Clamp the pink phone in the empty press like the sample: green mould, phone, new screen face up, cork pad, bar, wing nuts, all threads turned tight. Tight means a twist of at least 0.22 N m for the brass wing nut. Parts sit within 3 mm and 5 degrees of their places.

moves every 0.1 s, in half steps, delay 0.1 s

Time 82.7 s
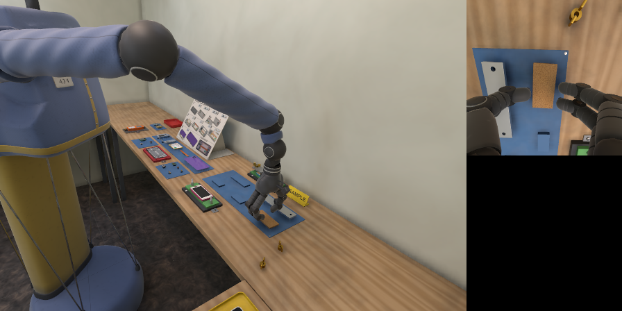C524 R535650446500600500416500445044t500466659i515533660m485532660e452510398

R497522502e503542501
R498512501e502528503
hold
hold
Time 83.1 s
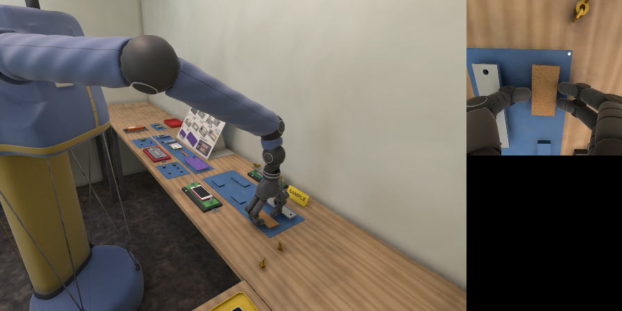C524 R535654446500600500416500446044t500466659i515533660m485532660e452515397

hold
hold
Rt500505500i500496500m500496500
Rt500506500i500495500m500495500
Ri500495500m500495500
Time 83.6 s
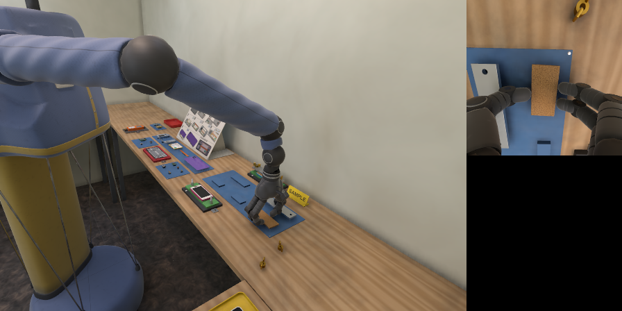C524 R535654446500600500416500446040t500469659i515531660m485531660e452515397

Rt500500499i500499500m500499500
Rt500502498i500499499m500499499
Rt500503498i500498499m500498499
hold
